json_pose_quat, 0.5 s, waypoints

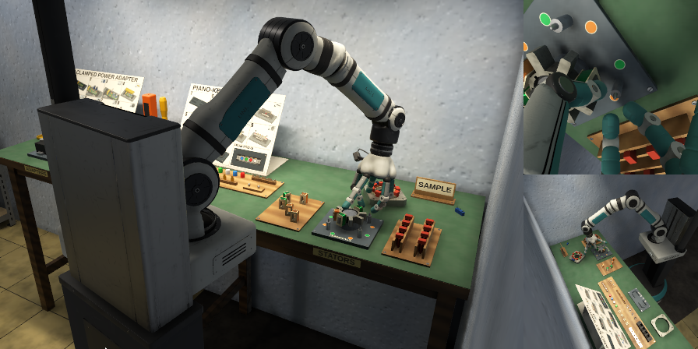R 582 -177 63, -21 1 -98, 14 -99 -4, 25, tips 0 -20 146, 112 -37 129, 12 17 147, -12 17 147, -110 -36 131. Base. Camera -477 -632 644, 72 57 -40, 62 -78 0
{"arm": {"position": [0.582, -0.177, 0.063], "rotation": [0.013, -0.992, -0.072, 0.104], "gripper": 0.025, "thumb": [0.000, -0.020, 0.146], "index": [0.112, -0.037, 0.129], "middle": [0.012, 0.017, 0.147], "ring": [-0.012, 0.017, 0.147], "little": [-0.110, -0.036, 0.131]}, "base": [0.000, 0.000, 0.000]}

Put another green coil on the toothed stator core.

{"arm": {"position": [0.584, -0.176, 0.079], "rotation": [0.014, -0.992, -0.073, 0.106], "gripper": 0.029, "thumb": [0.000, -0.023, 0.147], "index": [0.112, -0.037, 0.130], "ring": [-0.013, 0.018, 0.147], "little": [-0.113, -0.037, 0.128]}}
